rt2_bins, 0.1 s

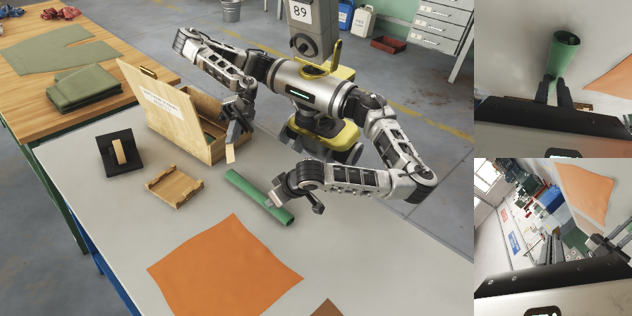R 480 25 209, 86 47 -22, -40 33 -85, 1. L 447 154 40, -6 -50 -86, 99 -12 0, 16. Base. Camera 1009 524 780, -56 -51 -66, -67 74 0

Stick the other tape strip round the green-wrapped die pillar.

0 126 133 118 118 135 122 255 128 128 128 128 128 128 219 128 128 128
